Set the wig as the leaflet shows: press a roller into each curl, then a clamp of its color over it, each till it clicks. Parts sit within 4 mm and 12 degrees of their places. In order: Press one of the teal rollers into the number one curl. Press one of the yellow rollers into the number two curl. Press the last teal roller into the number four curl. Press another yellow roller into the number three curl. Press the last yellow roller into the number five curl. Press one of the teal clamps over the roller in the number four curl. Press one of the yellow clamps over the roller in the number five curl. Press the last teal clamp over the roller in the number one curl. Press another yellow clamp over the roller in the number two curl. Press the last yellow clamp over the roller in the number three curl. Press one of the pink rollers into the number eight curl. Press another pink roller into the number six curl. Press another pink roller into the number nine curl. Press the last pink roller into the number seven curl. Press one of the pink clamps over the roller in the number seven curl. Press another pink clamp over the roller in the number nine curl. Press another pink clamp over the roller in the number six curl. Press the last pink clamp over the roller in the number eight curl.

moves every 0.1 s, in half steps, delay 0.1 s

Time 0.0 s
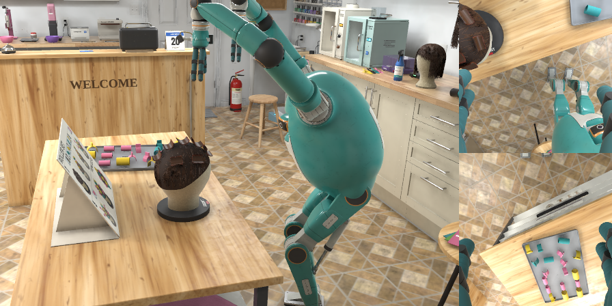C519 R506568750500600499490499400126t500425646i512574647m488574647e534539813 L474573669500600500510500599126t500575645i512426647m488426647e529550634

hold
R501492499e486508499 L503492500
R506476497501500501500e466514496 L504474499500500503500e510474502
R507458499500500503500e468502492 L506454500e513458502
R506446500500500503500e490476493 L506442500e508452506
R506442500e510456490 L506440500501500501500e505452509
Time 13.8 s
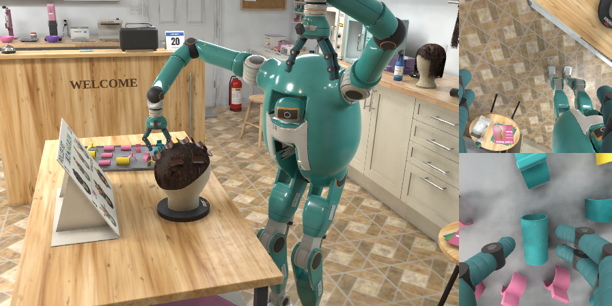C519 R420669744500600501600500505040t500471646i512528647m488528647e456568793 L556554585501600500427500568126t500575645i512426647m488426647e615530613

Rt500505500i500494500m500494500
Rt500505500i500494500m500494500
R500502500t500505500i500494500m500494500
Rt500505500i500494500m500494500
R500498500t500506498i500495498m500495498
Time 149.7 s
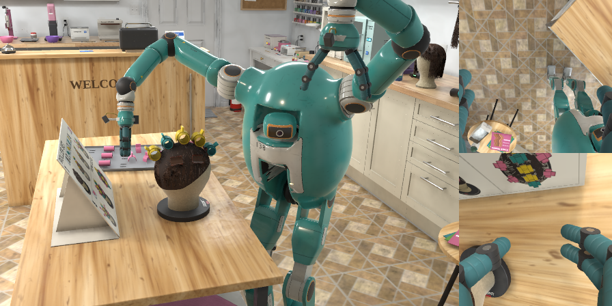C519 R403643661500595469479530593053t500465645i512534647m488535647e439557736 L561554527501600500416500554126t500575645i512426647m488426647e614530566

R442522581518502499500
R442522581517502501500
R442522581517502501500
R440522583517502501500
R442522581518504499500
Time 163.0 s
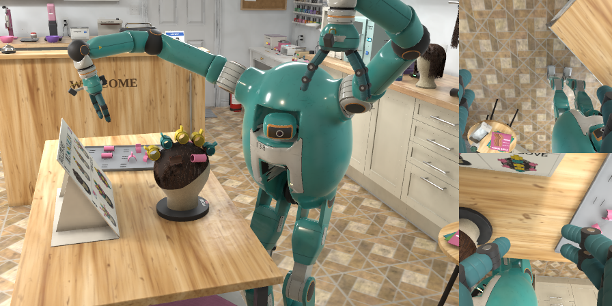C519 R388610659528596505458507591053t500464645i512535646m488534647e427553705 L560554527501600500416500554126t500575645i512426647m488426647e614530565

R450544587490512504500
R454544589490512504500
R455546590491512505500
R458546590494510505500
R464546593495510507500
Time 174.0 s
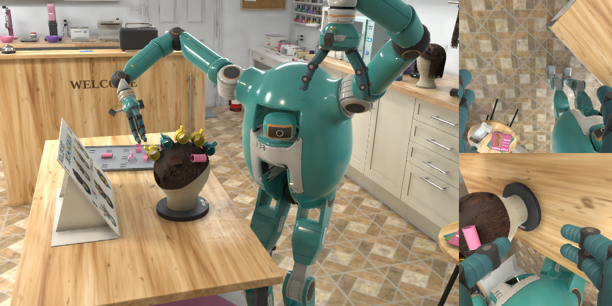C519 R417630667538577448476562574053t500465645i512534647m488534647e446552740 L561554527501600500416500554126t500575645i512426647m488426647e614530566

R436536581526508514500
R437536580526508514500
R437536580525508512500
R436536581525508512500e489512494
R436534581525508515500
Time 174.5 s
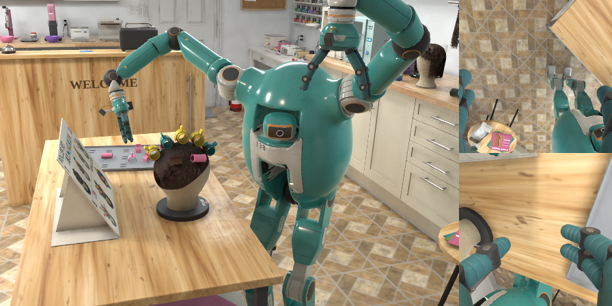C519 R399640690525590465476540588053t500465645i512534647m488534647e443553738 L561554527501600500416500554126t500575645i512426647m488426647e614530566

R435534580525508515500
R436534581525510515500
R435534580525510515500
R435532580522508515500
R438532577522508515500
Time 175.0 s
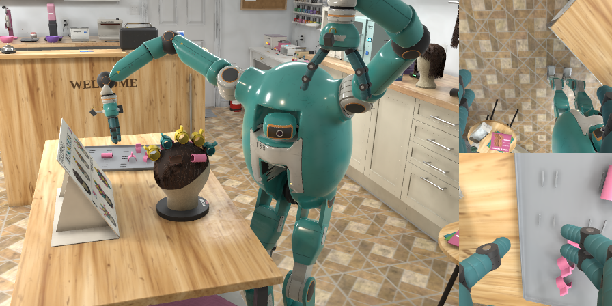C519 R381649712511598485480517597053t500465645i512534647m488534647e438557734 L561554527501600500416500554126t500575645i512426647m488426647e614530566

R445530567521508514500
R457532554518506511500
R470530538512504508500
R482526522505502506500
R491516511503502503500
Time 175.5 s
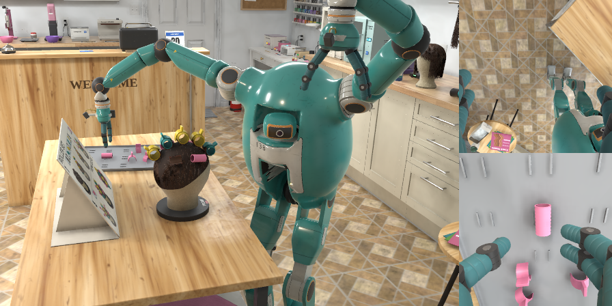C519 R369657727501600499485501599053t500465645i512534647m488534647e433563730 L560554527501600500416500554126t500575645i512426647m488426647e614530565

hold
hold
hold
R501512499t500505500i500495500m500495500
R501526499
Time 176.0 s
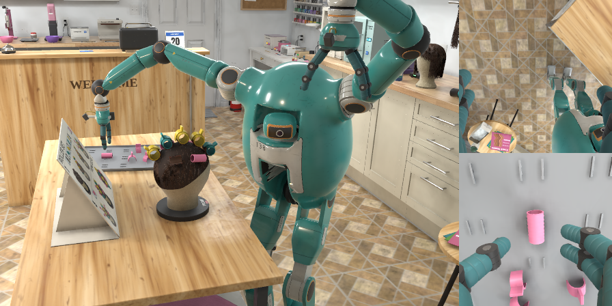C519 R368660728500600500486500599051t500466645i512533647m488534647e433564730 L561554527501600500416500554126t500575645i512426647m488426647e614530566

R501536499501500501500i500495500m500495500
R501536501t500504500i500495500m500495500
R501532501t500504500i500495500m500495500
R500528500499502501500t500504500i500495500m500495500
R500522500t500504500i500495500m500495500
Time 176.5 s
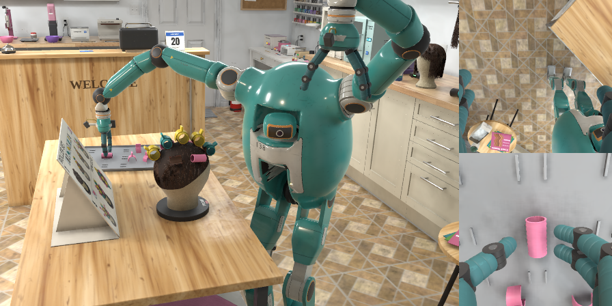C519 R368669728499600500487500599037t500472645i512526647m488526647e430568728 L561554527501600500416500554126t500575645i512426647m488426647e614530565

R500516500500500500500t500504500i500495500m500495500
Rt500504500i500495500m500495500
R500502500t500504500i500495500m500495500
Rt500504500i500495500m500495500
Rt500504500i500495500m500495500
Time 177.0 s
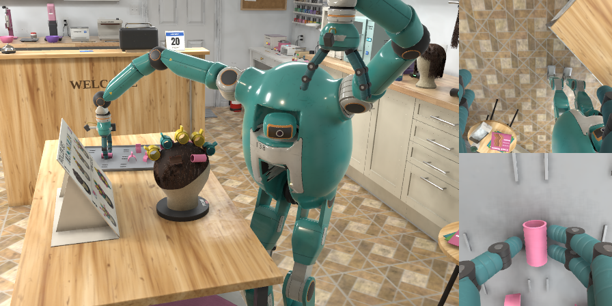C519 R368671728499600500487500599023t500478645i512518647m488519647e430570727 L561554527501600500416500554126t500575645i512426647m488426647e614530566

Rt500504500i500495500m500495500
R500498500t500501500i500499500m500499500
R500484500t500512495i500491496m500491496
R500466500t500524489i500482492m500482492
R499446499t500531483i500476488m500476488
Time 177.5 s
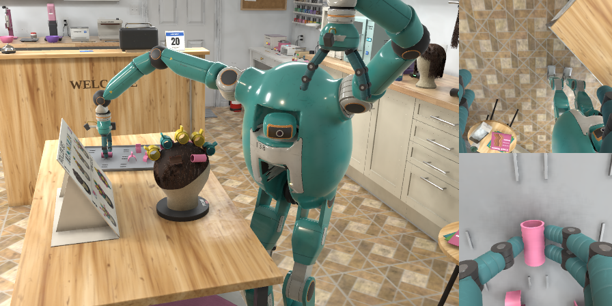C519 R368667728499600500487500599018t500481645i512516646m488516646e431567728 L560554527501600500416500554126t500575645i512426647m488426647e614530565

R499434493501500501500i500477489m500477489
R494426479506500503500t500529485i500476489m500476489
R491422464508500503500
R489432456511502503500
R490448454513502505500
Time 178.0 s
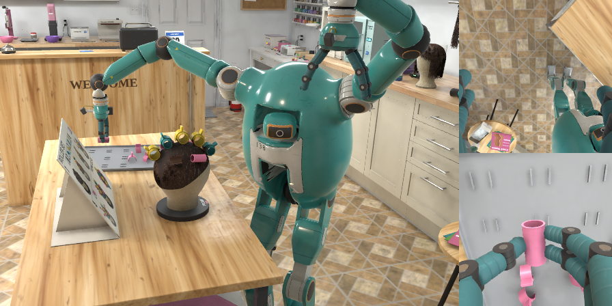C519 R367648721497600506487494599016t500482644i512516646m488516646e435559731 L561554527501600500416500554126t500575645i512426647m488426647e614530566

R494466462511500503500
R497476473507500502500
R498488486
hold
hold
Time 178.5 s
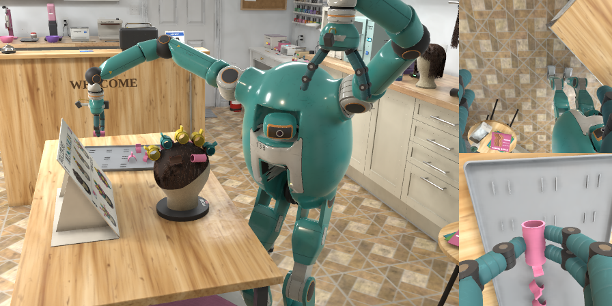C519 R366642715495599512488488598016t500482644i512516646m488516646e435559731 L561554527501600500416500554126t500575645i512426647m488426647e614530566

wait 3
B501502499
B503506498
B506511496
R502498496 B508516494
B510520492
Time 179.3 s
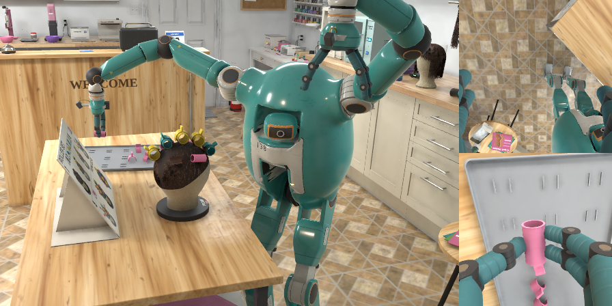C519 R368642714495599511488488599016t500482644i512516646m488516646e438559728 L561554524501600500416501555126t500575645i512426647m488426647e615530561

B512523491
B514526490
B516530489
B518533488
B518534487
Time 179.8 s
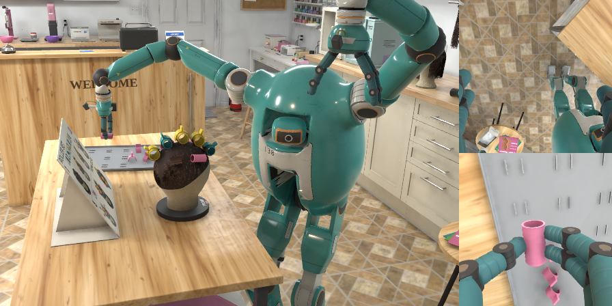C519 R378642707496599512492488599016t500482644i512516646m488516646e449559718 L563554510501600500418501558126t500575645i512426647m488426647e619530544

B519535487
B520537486
B520538486
B520538486
B520537486
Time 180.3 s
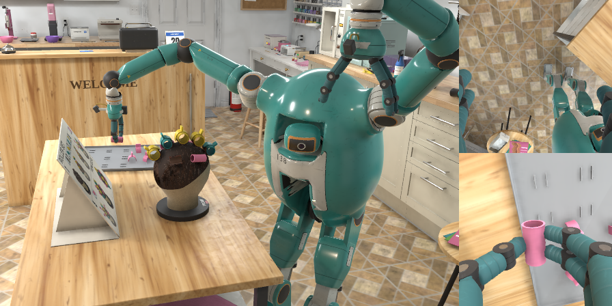C519 R391642696496599512497488599016t500482644i512516646m488516646e463559703 L566554490501600500421500562126t500575645i512426647m488426647e624530521

B519536486
B518534487
B517531488
B515529489
Rt500528486i500475488m500475488 B514526490
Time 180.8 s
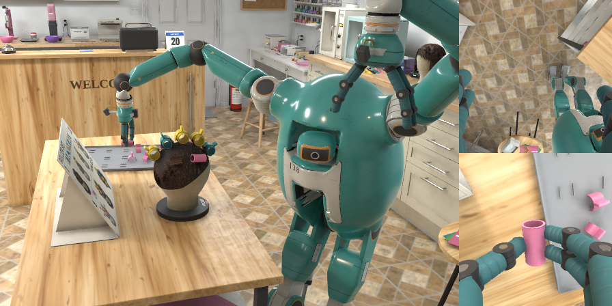C519 R403642686497599512502488599016t500482644i512516646m488516646e475559690 L568554471501600500424500566126t500575645i512426647m488426647e626530500

B512523492
B510519493
B508515494
B506510496
B503506498
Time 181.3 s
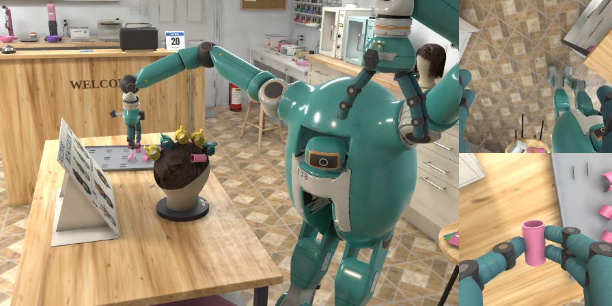C519 R409642680497599512505488599016t500482644i512516646m488516646e480559683 L568554460501600500426500568126t500575645i512426647m488426647e627530489

hold
hold
hold
hold
hold
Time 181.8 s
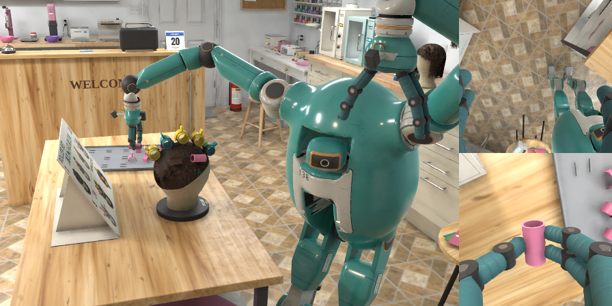C519 R410642679497599512505488599016t500482644i512516646m488516646e481559682 L568554460501600500426500568126t500575645i512426647m488426647e627530488

hold
hold
hold
R496492484501500499500
R493484466504500499500
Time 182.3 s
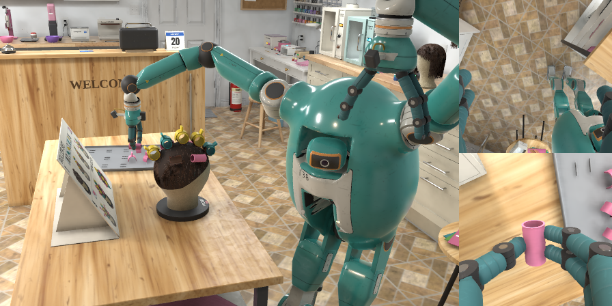C519 R410642678497599512505488599016t500482644i512516646m488516646e480559682 L568554460501600500426500568126t500575645i512426647m488426647e627530488

R489476447509498498500
R486470434510498496500
R485464419512498495500
R485458407514498495500
R490452403514498495500
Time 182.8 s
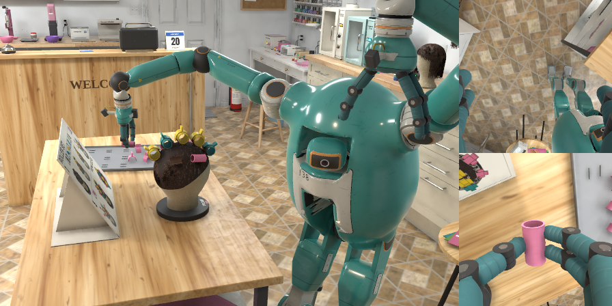C519 R406633659501598522503478597016t500482644i512516646m488516646e473564675 L568554460501600500426500568126t500575645i512426647m488426647e627530488

R494450399516496496500
R498452401519494496500
R504450401520494495500
R510450401520496495500
R514454403520496495500e471500413
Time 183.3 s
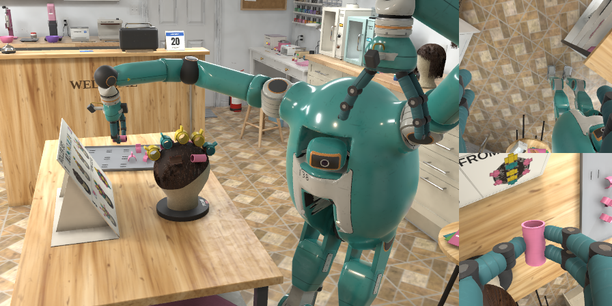C519 R407619633503593538498462593016t500482644i512516646m488516646e463570658 L568554460501600500426501568126t500575645i512426647m488426647e627530488

R519460412519494496500e479482419
R521464423519494496500e490460422
R525468427519494496500e497448421
R533462421520496498500e506438412
R543466414523494498500e512440401
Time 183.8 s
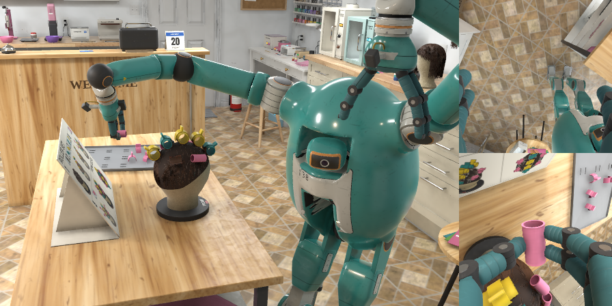C519 R414609611504584554492447584016t500482644i512516646m488516646e461560635 L568554460501600500426500568126t500575645i512426647m488426647e627530488

R553470413526494498500e521444399
R563478418527496497500e529452399
R574492424527496497500e534460401
R581500431524496497500e536468412
R587514441524498497500e536480424
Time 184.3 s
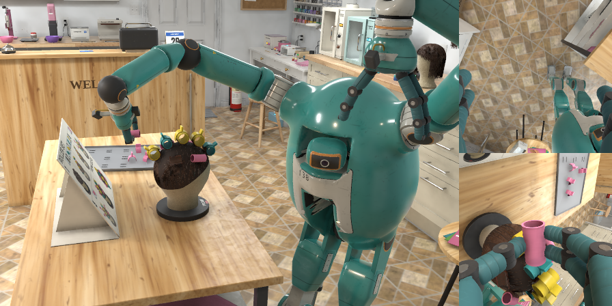C519 R432604590503569573486428568016t500482644i512516646m488516646e469547609 L568554460501600500426500568126t500575645i512426647m488426647e628530488

R591528451521500497500e528494433
R591542463520500498500e522504444
R584546476517500498500
R570548496513502496500
R551544510507502496500
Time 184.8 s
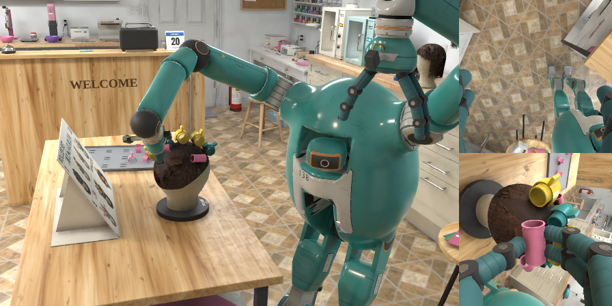C519 R454614582504555584484418554016t500482644i512516646m488516646e474548595 L568554460501600500426500568126t500575645i512426647m488426647e627530488

R529534520504502499500
R513524520
Rt500527487
hold
R500500500
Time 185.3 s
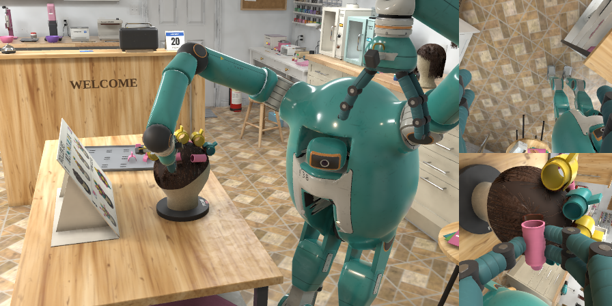C519 R459620585505553585484417553017t500482644i512515646m488515646e472549596 L568554460501600500426500568126t500575645i512426647m488426647e628530488

hold
R500502503499500499500
R501506510499498496500
R501512518497494494500
R502516526497494494500
R502518526497496494500
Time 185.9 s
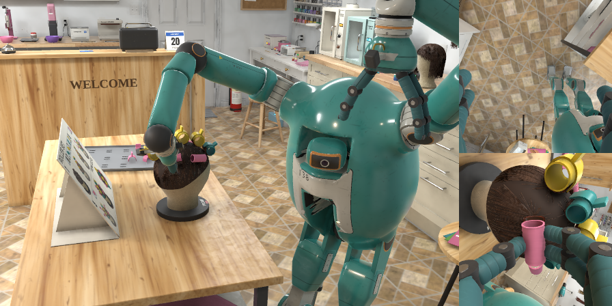C519 R459622589504554584480418554017t500482644i512515646m488515646e471549600 L568554460501600500426500568126t500575645i512426647m488426647e627530488

R502516523499500499500
R501512518500502503500
R499510517500504506500
R501508516500504506500
R501510516
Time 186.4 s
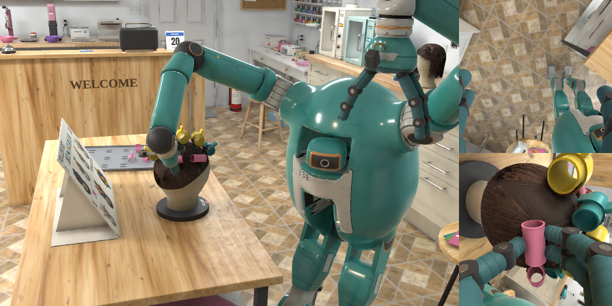C519 R459625593504555583482418555017t500482644i512516646m488516646e470549603 L568554460501600500426500568126t500575645i512426647m488426647e628530488

R501512518
hold
Rt500529485i500476489m500476489
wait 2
R501506510
R500500503e505498490
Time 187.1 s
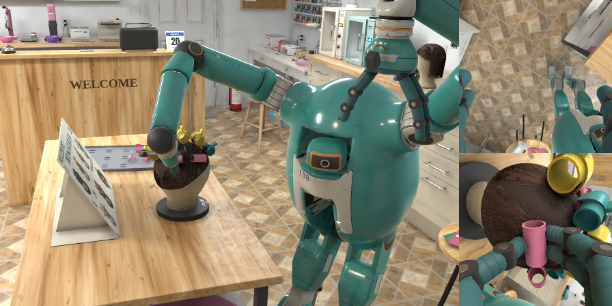C519 R459625593504555583483418555017t500483644i512516646m488516646e470549603 L568555459501600500426500568126t500575645i512426647m488426647e627530488

R499498499
R499496496
R499496496
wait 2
R501498499t500515494i500487495m500487495
R500500500t500501500i500500501m500500501
Rt500499500i500502500m500502500
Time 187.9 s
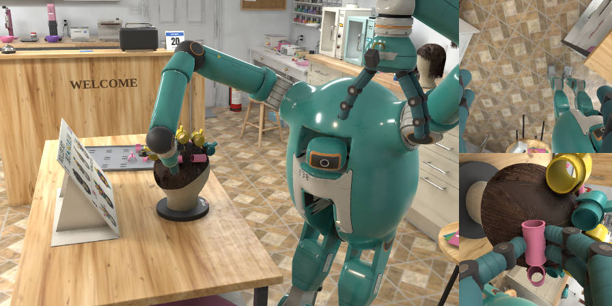C519 R459625593505555584483418555017t500482644i512516646m488516646e470549602 L568554460501600500426500568126t500575645i512426647m488426647e628530488

Rt500498500i500503500m500503500
Rt500497499i500503499m500503499
R500498497t500495500i500506500m500506500
R499492484t500494501i500506500
R497482473t500497501m500504500
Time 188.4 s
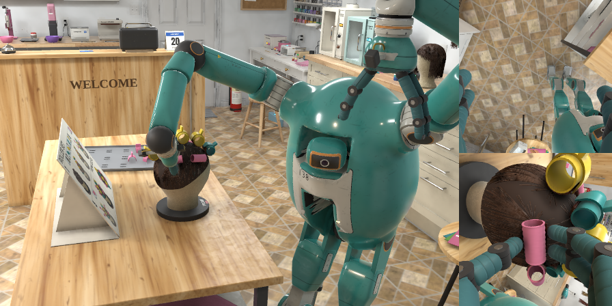C519 R459624591505555584483418555030t500476644i512523647m488523647e471549601 L568554460501600500426500568126t500575645i512426647m488426647e628530488

R490470460497500500500t500498501
R478460455493502501500
R450454475484504501500
R423454508475506499500
R412456540467508500500
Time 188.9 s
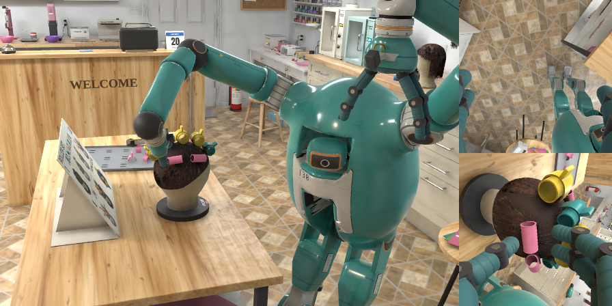C519 R449613585507564576484425564034t500474645i512525647m488525647e471546603 L568554460501600500426500568126t500575645i512426647m488426647e628530488

R416464559467510503500
R424470571469510504500e486482594
R429474576472510505500e491488593
R437478585473510506500e493492596
R443482591474512505500e493510604
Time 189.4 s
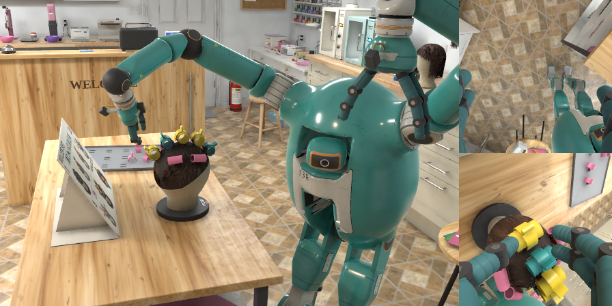C519 R428606603511583554494446584034t500474645i512525647m488525647e468543629 L568554460501600500426500568126t500575645i512426647m488426647e628530488

R448486597476512506500
R454492600477512508500
R459498600480512508500e509526595
R465500601481514506500e511534588
R470506604481514506500e517530583
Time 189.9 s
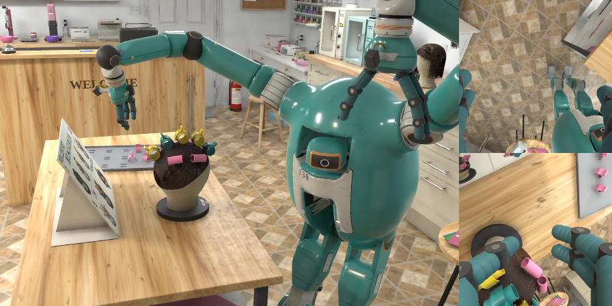C519 R416604630511594533508466594034t500474645i512525647m488525647e469549656 L568554460501600500426500568126t500575645i512426647m488426647e627530488

R475510605483512508500e521530579
R480516605486512508500e523536574
R486518606487512507500
R490522604487512507500
R495528603487512507500
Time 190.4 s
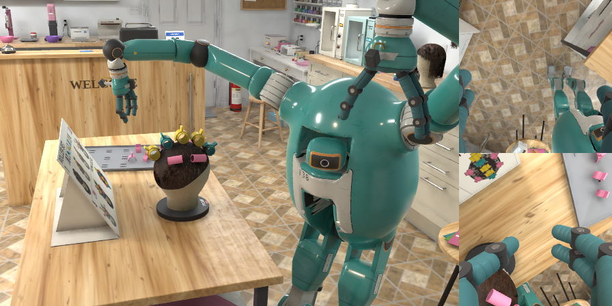C519 R411609658508598518521481596034t500474645i512525647m488525647e475558675 L568554460501600500426500568126t500575645i512426647m488426647e628530488

R497532603490512507500
R502536602491512505500
R505540599491512505500
R510544597491512505500
R515550595493512504500e530530535
